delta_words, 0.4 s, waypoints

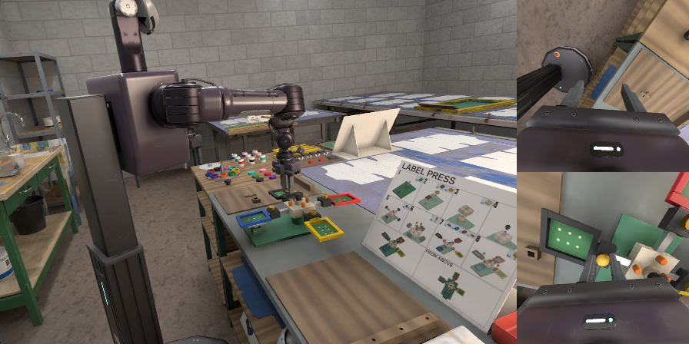R 76 467 1241, 1 100 0, 68 -1 -73, 24. L -328 364 1397, 0 100 0, 70 0 72, 70. Base. Camera 575, -3 29 96, 100 9 0

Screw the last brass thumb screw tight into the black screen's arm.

R right 1 down 1 near 1 cw 55 close 10 L right 0 tipaway 0 open 1 B500500500
